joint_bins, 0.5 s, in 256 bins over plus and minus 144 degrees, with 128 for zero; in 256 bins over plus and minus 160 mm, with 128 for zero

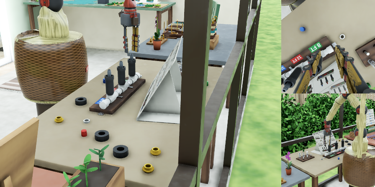R joints 12 1 37 108 -1 34 35, 462 -98 181, 0 -1 -100, 72 69 -1, 43. Torso joints 274. Base. Camera 651 -1793 633, -8 92 -38, 100 8 -1

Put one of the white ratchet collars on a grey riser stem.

121 139 130 123 128 120 151 83 128 128 128 128
